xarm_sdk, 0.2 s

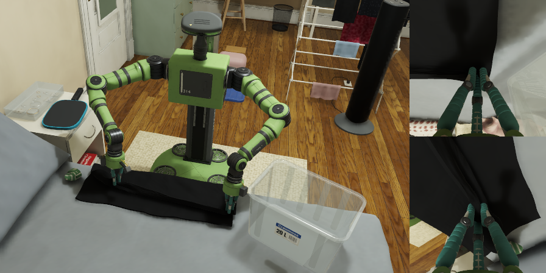R 515 -273 40, 14 0 -99, 99 -5 14, 13. L 562 254 41, 21 0 -98, -49 86 -11, 9. Camera 1692 281 1222, -80 -11 -58, -18 98 6
right.set_servo_cartesian([515.0, -272.8, 40.0, 172.1, -0.5, 87.4])
right.set_gripper_position(108)
left.set_servo_cartesian([562.5, 253.9, 41.3, -173.6, 10.3, -149.3])
left.set_gripper_position(77)

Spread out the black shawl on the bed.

right.set_servo_cartesian([531.3, -275.5, 32.0, 172.0, -0.1, 87.8])
right.set_gripper_position(59)
left.set_servo_cartesian([585.7, 254.7, 32.3, -174.0, 10.5, -149.3])
left.set_gripper_position(49)
